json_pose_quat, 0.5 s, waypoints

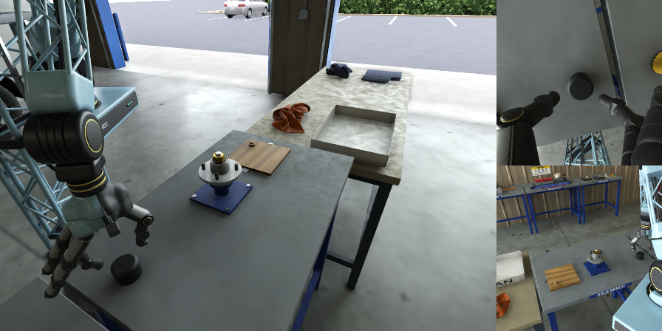R 365 -453 81, 0 1 -100, -77 -64 -1, 70, tips 0 -48 174, 30 125 156, 0 46 177, -30 125 157. Camera 666 -818 545, -3 83 -55, 100 2 -2
{"arm": {"position": [0.365, -0.453, 0.081], "rotation": [0.003, -0.905, 0.426, 0.000], "gripper": 0.070, "thumb": [0.000, -0.048, 0.174], "index": [0.030, 0.125, 0.156], "middle": [0.000, 0.046, 0.177], "ring": [-0.030, 0.125, 0.157]}}

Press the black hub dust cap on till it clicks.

{"arm": {"position": [0.365, -0.458, 0.030], "gripper": 0.068, "thumb": [0.000, -0.046, 0.171], "index": [0.030, 0.126, 0.156], "middle": [0.000, 0.044, 0.174], "ring": [-0.030, 0.124, 0.157]}}
